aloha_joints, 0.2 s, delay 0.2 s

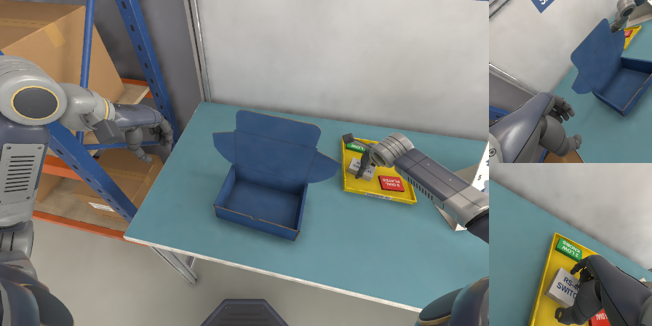R joints 64 67 -96 78 35 -58 62, 567 -407 929, 0 0 -100, 85 -53 0, 48, tips 16 4 124, 15 90 126, 6 44 74, -10 40 66, -22 39 59. L joints 54 63 -47 116 71 -101 7, 432 198 1169, 0 0 -100, -82 57 0, 36, tips 15 -21 124, 21 -73 125, 4 -72 125, -13 -73 121, -27 -74 109. Torso joints 680. Base. Head 0 52. Camera 109 0 1534, 62 0 -79, 0 -100 0
[0.950, 1.097, -0.823, 2.029, 1.244, -1.769, 0.128, 0.38, 0.015, -0.021, 0.124, 0.021, -0.073, 0.125, 0.004, -0.072, 0.125, -0.013, -0.073, 0.121, -0.027, -0.074, 0.109, 1.119, 1.165, -1.682, 1.370, 0.618, -1.012, 1.081, 0.50, 0.016, 0.004, 0.124, 0.015, 0.090, 0.126, 0.006, 0.044, 0.074, -0.010, 0.040, 0.066, -0.022, 0.039, 0.059, 0.680, 0.000, 0.000, 0.000, 0.003, 0.903]

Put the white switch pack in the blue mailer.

[0.950, 1.096, -0.824, 2.030, 1.243, -1.769, 0.128, 0.38, 0.015, -0.021, 0.124, 0.021, -0.073, 0.125, 0.004, -0.072, 0.125, -0.013, -0.073, 0.121, -0.028, -0.075, 0.109, 1.117, 1.153, -1.686, 1.358, 0.605, -1.001, 1.084, 0.50, 0.015, 0.004, 0.124, 0.015, 0.090, 0.126, 0.006, 0.044, 0.074, -0.010, 0.040, 0.066, -0.021, 0.039, 0.060, 0.680, 0.000, 0.000, 0.000, 0.002, 0.902]
